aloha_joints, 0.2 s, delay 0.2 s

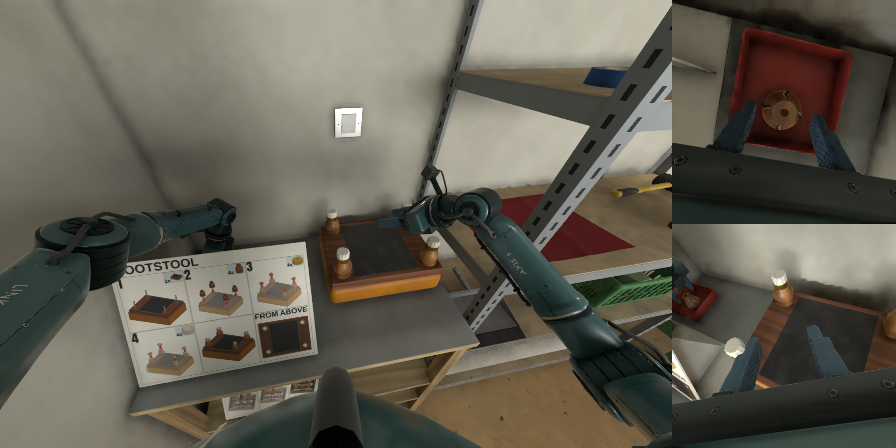R joints 37 34 -27 103 -121 64 -10, 577 -138 282, 59 57 -57, 70 -72 0, 52. L joints 79 25 -115 39 85 -74 -61, 588 388 90, -6 38 -92, 99 16 0, 60. Torso joints 496. Base. Head 0 39. Camera 115 0 635, 78 0 -63, 0 -100 0
[1.379, 0.443, -2.001, 0.684, 1.484, -1.288, -1.062, 0.54, 0.643, 0.597, -0.474, 1.796, -2.112, 1.110, -0.173, 0.47, 0.496, 0.000, 0.000, 0.000, 0.001, 0.681]

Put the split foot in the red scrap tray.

[1.530, 0.494, -1.964, 0.889, 1.465, -1.445, -0.971, 0.54, 0.643, 0.597, -0.474, 1.796, -2.112, 1.110, -0.173, 0.47, 0.496, 0.000, 0.000, 0.000, 0.003, 0.680]
